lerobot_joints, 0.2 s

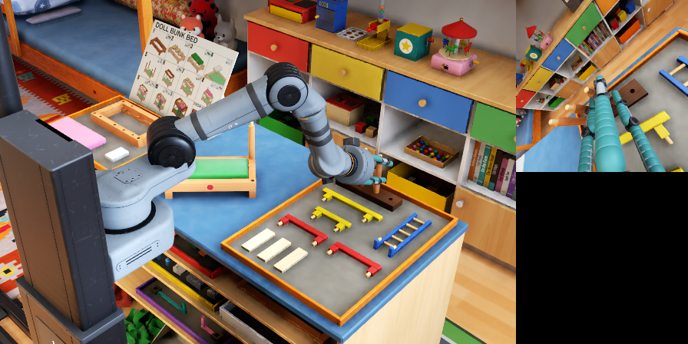R joints -1 38 58 103 -33 -53 30, 772 -218 102, 87 0 -50, 0 -100 0, 42. Torso joints 735. Base. Camera -578 -1011 1106, 61 57 -55, 69 -73 1
{"j1.pos": -1.5, "j2.pos": 38.2, "j3.pos": 57.6, "j4.pos": 103.0, "j5.pos": -32.6, "j6.pos": -53.1, "j7.pos": 30.4, "grip.pos": 32, "t1.pos": 734.9, "forward.pos": 0.0, "left.pos": 0.0, "turn_left.pos": 0.0}

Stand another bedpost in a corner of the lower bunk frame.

{"j1.pos": -1.7, "j2.pos": 38.2, "j3.pos": 57.2, "j4.pos": 103.2, "j5.pos": -32.5, "j6.pos": -52.5, "j7.pos": 29.9, "grip.pos": 14, "t1.pos": 734.9, "forward.pos": 0.0, "left.pos": 0.1, "turn_left.pos": 0.0}
